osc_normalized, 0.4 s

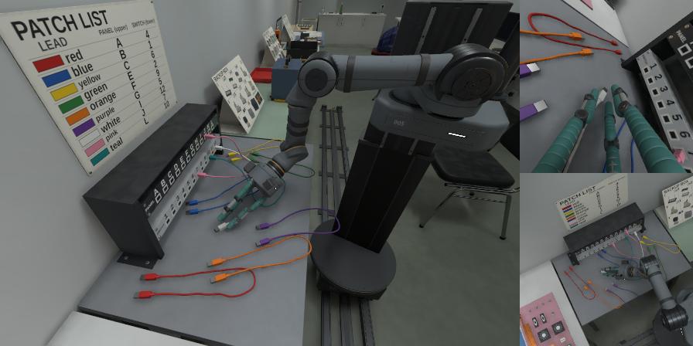R 514 -374 30, 81 -34 -47, 44 -18 88, 30. Base. Camera 843 -49 576, -66 -41 -63, -52 86 -1

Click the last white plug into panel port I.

[0.003, -0.001, -0.043, -0.003, -0.003, 0.001, 0.70, 0.000, 0.000, 0.000]
